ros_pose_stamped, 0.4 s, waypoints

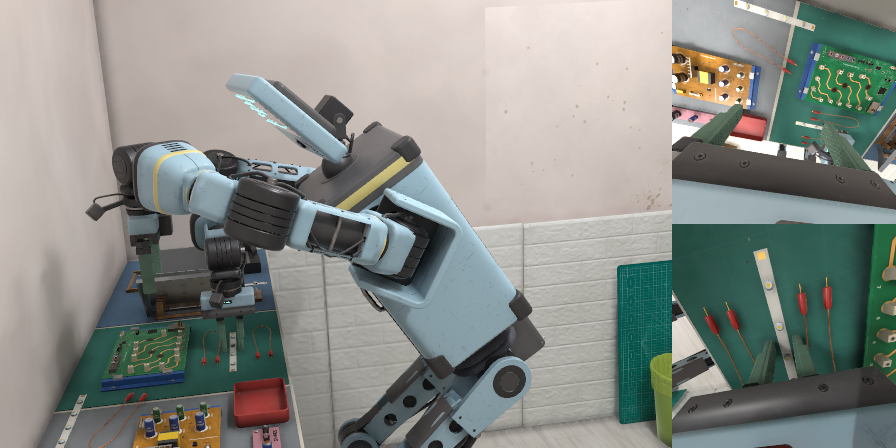R 400 32 796, -1 0 -100, 100 0 -1, 25. L 526 213 1022, 0 0 -100, 0 -100 0, 110. Base. Camera 356 1505 1411, -13 -96 -24, -99 15 -6
right_pose: {position: {x: 0.4001, y: 0.0319, z: 0.7957}, orientation: {x: -0.708, y: -0.706, z: 0.001, w: 0.003}}
right_gripper: {position: 0.0247}
left_pose: {position: {x: 0.5259, y: 0.2127, z: 1.0219}, orientation: {x: 1.000, y: 0.000, z: 0.000, w: 0.000}}
left_gripper: {position: 0.1100}
base: {forward: 0.0000, left: 0.0000, turn_left: 0.000}

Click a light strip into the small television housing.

right_pose: {position: {x: 0.4000, y: 0.0318, z: 0.7900}, orientation: {x: -0.708, y: -0.706, z: 0.001, w: 0.005}}
left_pose: {position: {x: 0.5258, y: 0.2126, z: 1.0219}, orientation: {x: 1.000, y: 0.000, z: 0.000, w: 0.000}}
base: {forward: -0.0002, left: 0.0001, turn_left: 0.000}
